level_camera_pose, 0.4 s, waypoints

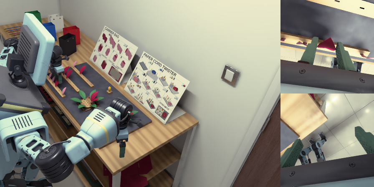R -19 854 739, 0 100 0, 25 0 -97, 110. L -460 990 1380, 0 100 0, 63 0 -78, 38. Base. Camera 1062, 5 61 79, 100 -9 0
R495714435500600500525500403110 L385748595500600500563500422038 B500500500

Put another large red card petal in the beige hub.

L385743595501600500563500422038
